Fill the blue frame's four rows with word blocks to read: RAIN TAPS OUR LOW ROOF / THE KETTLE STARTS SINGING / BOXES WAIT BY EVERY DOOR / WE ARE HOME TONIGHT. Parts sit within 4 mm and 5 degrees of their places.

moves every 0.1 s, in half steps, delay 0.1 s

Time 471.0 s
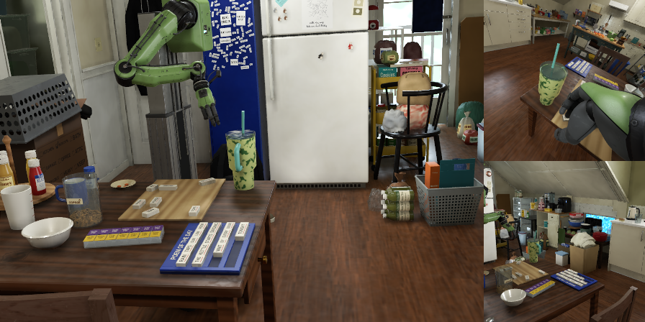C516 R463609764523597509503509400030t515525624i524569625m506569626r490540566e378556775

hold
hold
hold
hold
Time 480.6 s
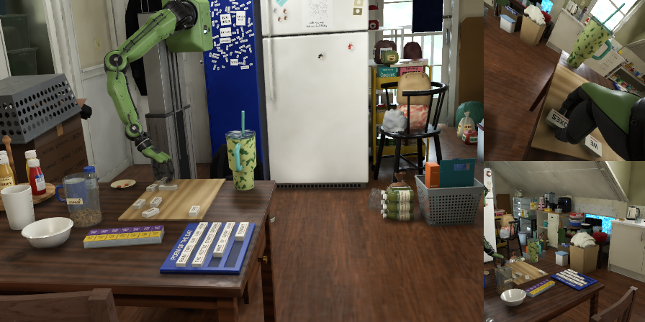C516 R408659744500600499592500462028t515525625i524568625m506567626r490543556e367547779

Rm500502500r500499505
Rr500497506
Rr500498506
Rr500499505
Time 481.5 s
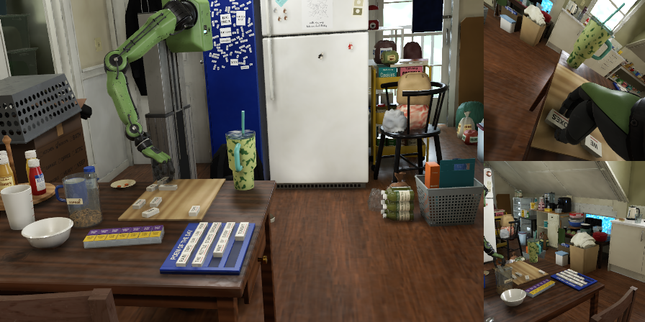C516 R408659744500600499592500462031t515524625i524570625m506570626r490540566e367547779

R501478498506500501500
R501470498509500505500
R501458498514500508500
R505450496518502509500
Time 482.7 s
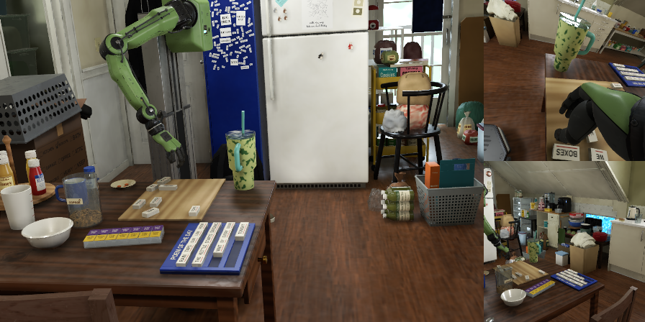C516 R422644747501596528574518436031t515524625i524570625m506570626r490540566e371530762

R526496518504538505500
R522494518502538504500
R520492517502538504500
R520490517503538502500
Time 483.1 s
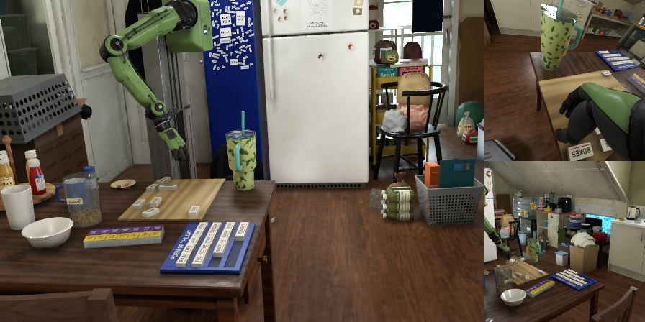C516 R427643750506595530554522419031t515524625i524570625m506570626r490540566e371531764

R520488517502538501500
R517486518501538503500
R515484518501538503500
R510482518499538502500
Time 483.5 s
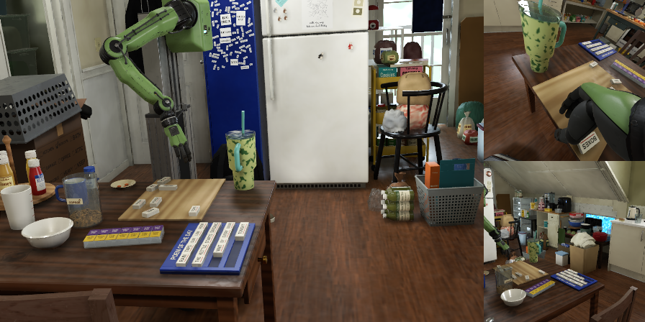C516 R431640754513595528529524407031t515524625i524570625m506570626r490540566e370533766

R509480517499538502500
R509478517499538502500
R507476516498538499500
R504474516497538501500
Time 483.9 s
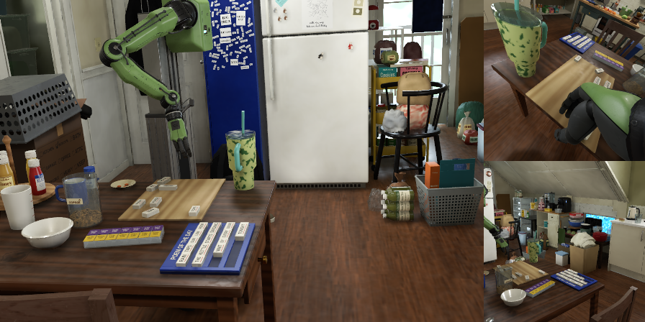C516 R434636757519595523503523403031t515524625i524570625m506570626r490540566e368535768

R501472517497538501500
R500470519496538500500
R498468520496538500500
R496466519495538501500
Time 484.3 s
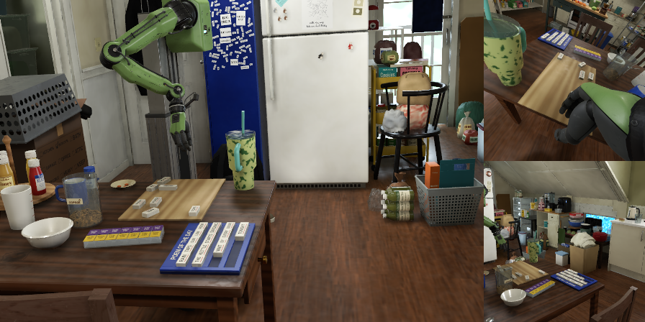C516 R434630760525596515476521405031t515524625i524570625m506570626r490540566e367537771

R493464519495538501500
R491462518493538500500
R489460519493538500500
R489460519493538500500
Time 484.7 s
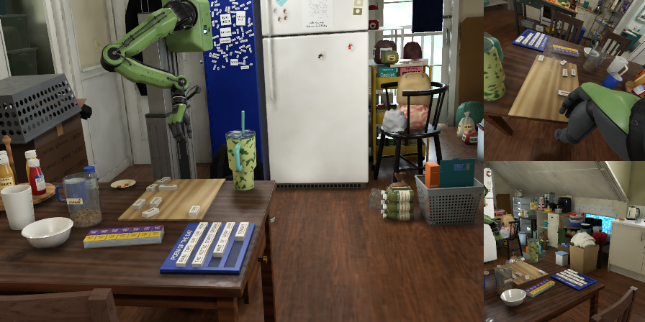C516 R433623763527596504451517414031t515524625i524570625m506570626r490540566e366540774

R488464516493532500500
R490472513496524500500
R493486508497512501500
R498496503
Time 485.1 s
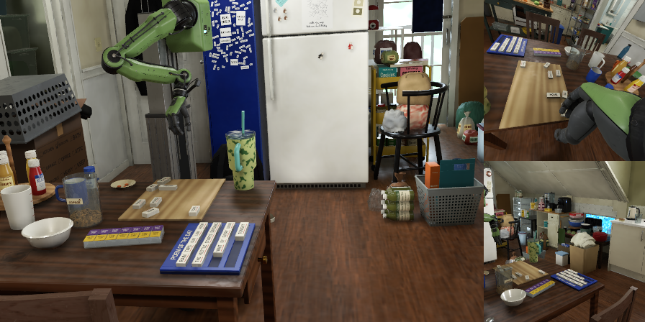C516 R430616766527596494434514426031t515524625i524570625m506570626r490540566e366543777

hold
hold
B502500497
B507500489
B514500475
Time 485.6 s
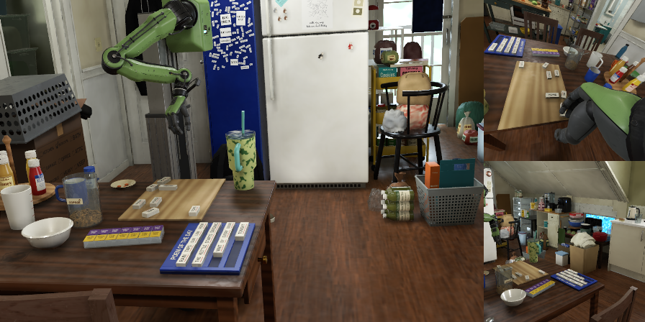C516 R430616766526596494434513426031t515524625i524570625m506570626r490540566e366543778

B522499461
R501500498 B529499448
B535498438
B540497431
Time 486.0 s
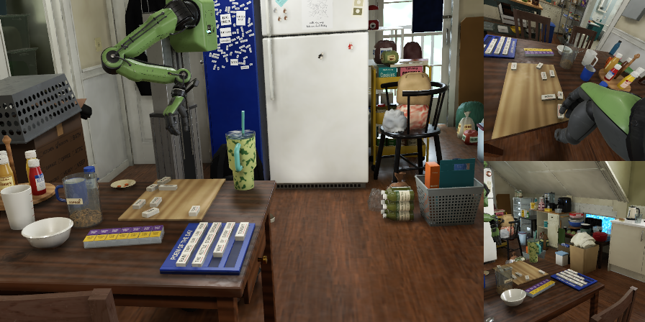C516 R427616763526596491427513433031t515524625i524570625m506570626r490540566e365543781

B544497424
B546497422
R500500500500502500500 B546497420
B546496420
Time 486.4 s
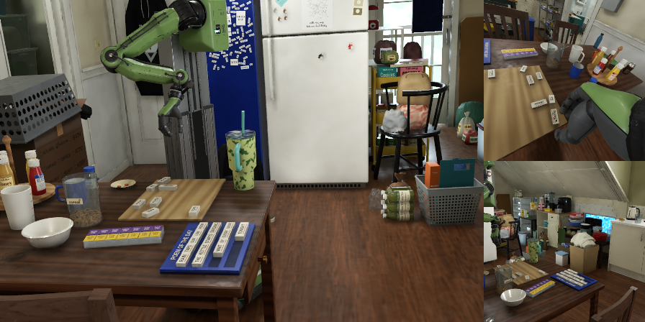C516 R421616757523596486415513449031t515524625i524570625m506570626r490540566e364543787

B545497422
B541497429
B537497437
R500500500 B531498446
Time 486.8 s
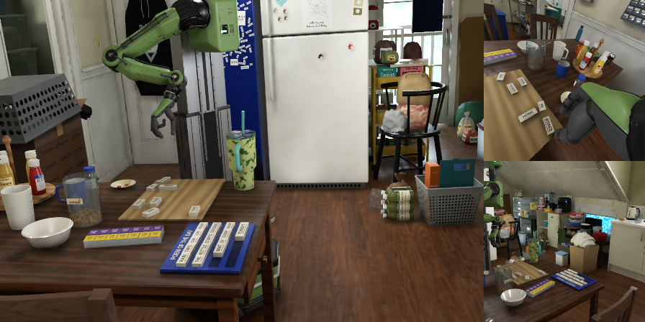C516 R414616753520596481406513470031t515524625i524570625m506570626r490540566e364543795

R500500500 B525499460
B517499472
B509499483
R500500500500498500500
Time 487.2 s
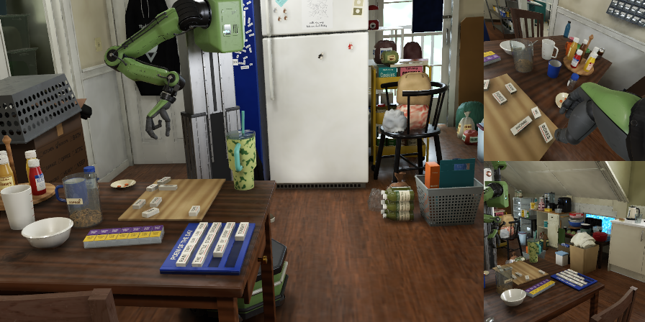C516 R409616750517596479402513482031t515524625i524570625m506570626r490540566e366543799

hold
R500498502
hold
hold
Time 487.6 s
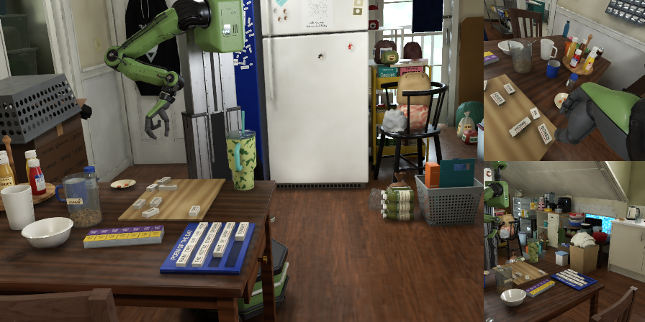C516 R409616751517596479402513483031t515524625i524570625m506570626r490540566e365543800

hold
hold
R493508493498508502500t500499500i500501500m500501500
R488520481499518506500
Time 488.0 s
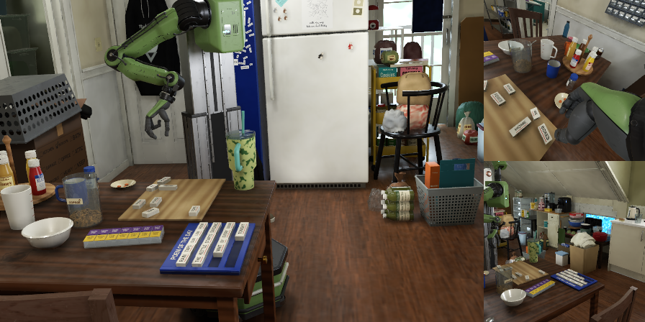C516 R409616751517596479402513483031t515524625i524570625m506570626r490540566e365543800

R485532474499526508500
R487540473501532510500
R489546477503536510500
R495552480507536507500
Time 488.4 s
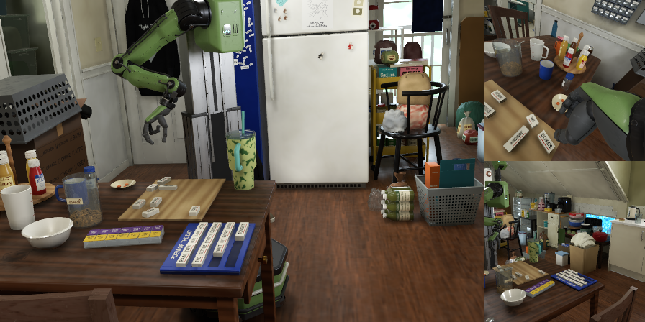C516 R406622746508597476400508499033t515523625i524571625m506571626r490540566e372554802

R504558485511534507500
R513564492515534504500
R520570499519532504500
R521574505520528501500
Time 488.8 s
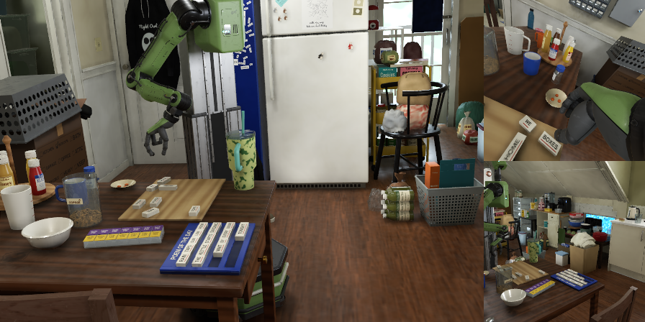C516 R406634743498598482403503524033t515523625i524571625m506571626r490540566e386569800

R516568512520520501500
R508556515516514502500
R502534512510508501500
hold
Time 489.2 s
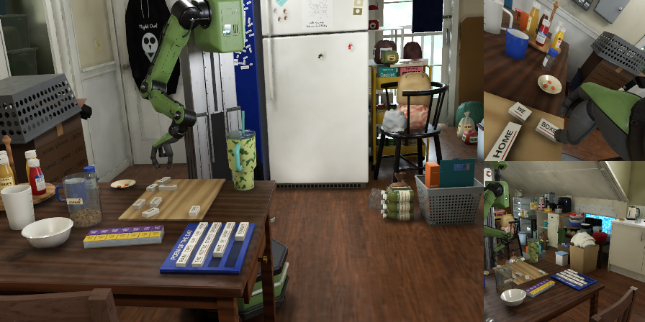C516 R409647746495600497408497539033t515523625i524571625m506571626r490540566e399578797

hold
hold
R499516490
R495534480500500498500
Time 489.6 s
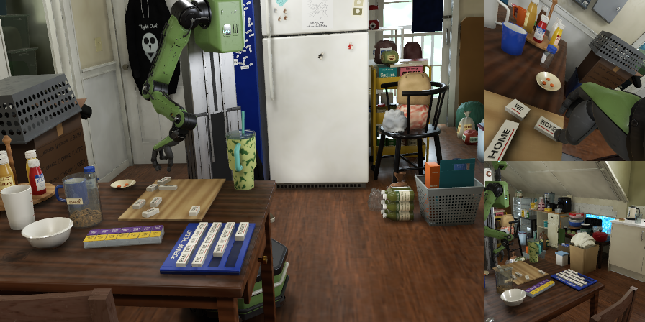C516 R409649747495600498409496540033t515523625i524571625m506571626r490540566e400579797

R496540484
R497532494499500496500
R500524500
R500520500500500498500
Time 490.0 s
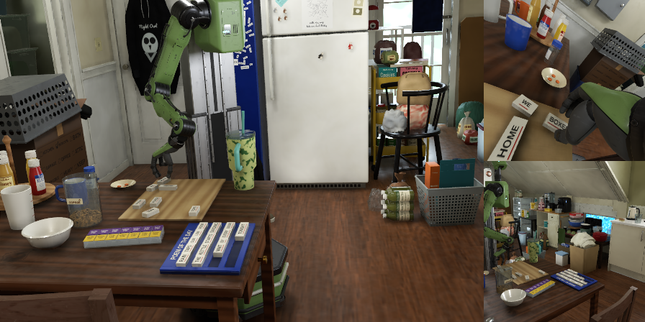C516 R408656744497600499409498540033t515523625i524571625m506571626r490540566e403580795

R500514500
R500508500
R500504500
R500502500500500500500
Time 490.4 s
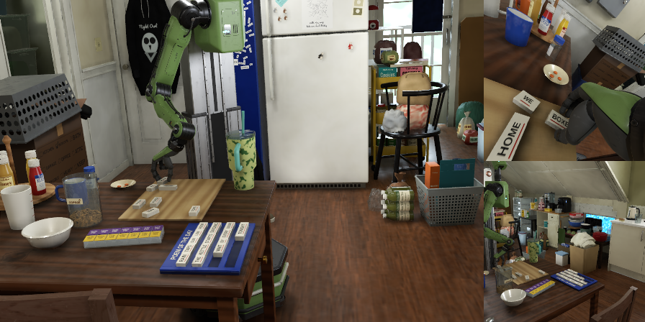C516 R408659744498600499409499541033t515523625i524571625m506571626r490540566e404581794

hold
hold
Rt500506500i500496500m500494500
hold
Rt500506500i500496500m500494499
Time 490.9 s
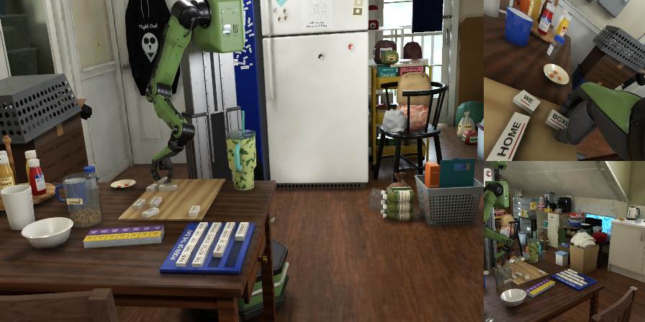C516 R408659744498600499409499541030t515524625i524570625m506570626r490540566e404581794

Rt500501500i500495500m500499499
hold
Rt500506498i500499499m500497499
Rt501512497i499498499m500494499r500501498
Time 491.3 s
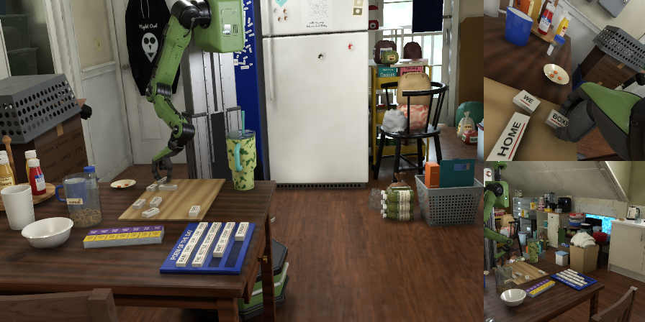C516 R408659744498600499409499541024t515527625i524565626m506566625r490540566e404581794

Rt501515496i499496499m500493498r500500497
R500496500i499494499r500500497
R500492500m499492497r500500497
R500484500500500502500r500500497
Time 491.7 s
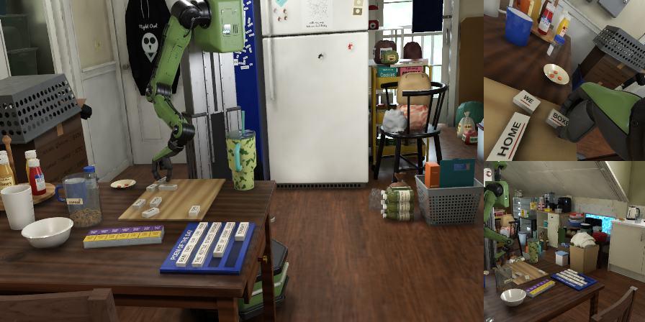C516 R408659744498600499409499541022t515529624i523566625m507566626r490540563e404581794

R500476500r500500497
R502464500499500504500
R500452502499500504500r500501497
R508438503492498503500
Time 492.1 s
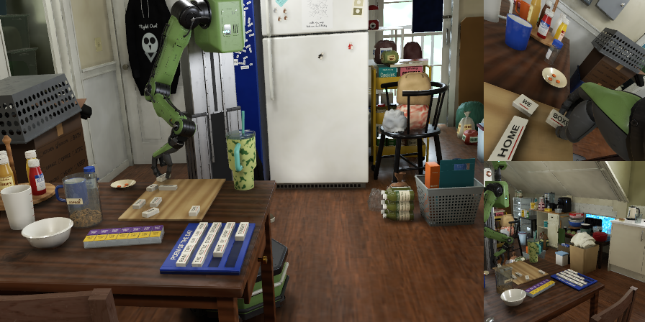C516 R408653744496600498409497540022t515529624i523566626m506565625r490540559e402579795

R521424503483492496500
R534418514476490489500r500501499
R544420531473490481500
R550426546475492477500
